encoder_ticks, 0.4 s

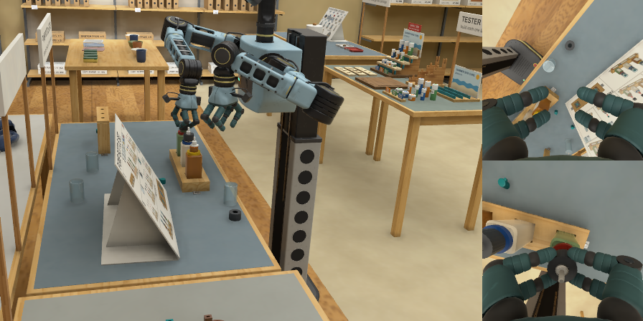R joints 106 17 -107 119 -89 70 -4, 339 15 127, 10 6 -99, 27 -96 -3, 12, tips 19 -15 108, 19 13 108, -19 14 108, -19 -14 108. L joints 116 106 -91 131 -80 113 68, 289 409 249, 0 0 -100, 75 66 0, 33, tips 19 25 109, 19 -25 109, -19 -24 109, -19 25 109. Torso joints 683. Base. Camera 635 1873 728, -25 -90 -35, -97 25 5
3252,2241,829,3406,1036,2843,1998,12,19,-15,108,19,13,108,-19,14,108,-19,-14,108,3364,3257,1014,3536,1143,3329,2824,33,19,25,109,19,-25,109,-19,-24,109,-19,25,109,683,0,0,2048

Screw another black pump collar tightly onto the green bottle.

3270,2176,818,3357,1075,2898,2683,0,19,-10,106,19,6,105,-19,2,99,-19,-4,101,3364,3256,1014,3536,1143,3329,2825,34,19,25,109,19,-25,109,-19,-24,109,-19,25,109,682,0,0,2048
